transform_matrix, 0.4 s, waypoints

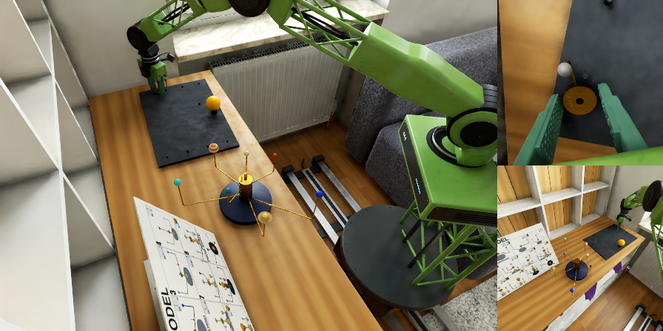R 1085 -273 14, 0 1 -100, -86 51 0, 45. Base. Camera 581 738 786, 9 -66 -75, -99 -14 1
matrix: -0.510 -0.860 0.002 1.085 -0.860 0.510 0.006 -0.273 -0.006 0.001 -1.000 0.014; gripper: 0.045
base: 0.000 0.000 0.000

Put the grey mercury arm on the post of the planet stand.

matrix: -0.516 -0.856 0.001 1.085 -0.856 0.516 0.003 -0.274 -0.003 0.001 -1.000 0.015; gripper: 0.004
